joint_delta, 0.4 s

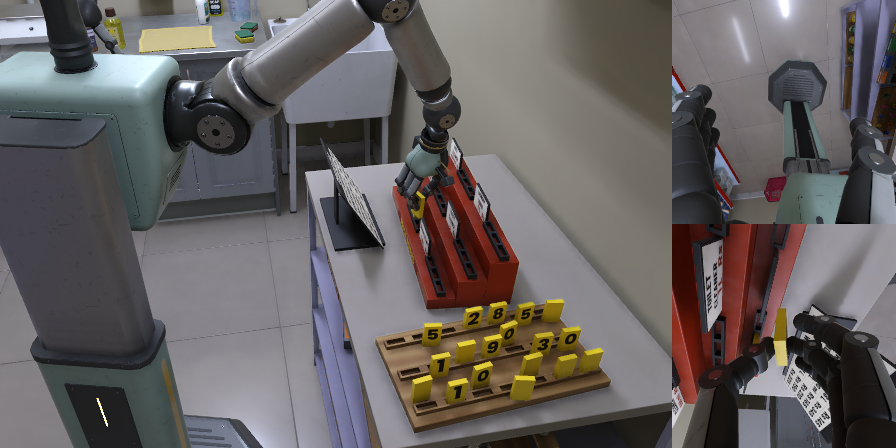R joints 5 133 -57 113 -19 28 -15, 297 -603 172, 16 12 -98, -52 85 2, 6, tips 0 -15 146, 23 18 147, 0 9 147, -23 18 147. L joints 156 33 -115 121 -75 53 -97, 382 150 433, 0 0 -100, 0 -100 0, 126, tips 0 76 145, 23 -74 147, 0 -74 147, -23 -74 147. Torso joints 794. Base. Camera -849 -524 890, 82 8 -57, 9 -100 0

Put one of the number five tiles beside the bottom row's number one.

R427396630435439418713494t500505498i500501500m500492496r500501500 L501501501502500500501500 B500500500
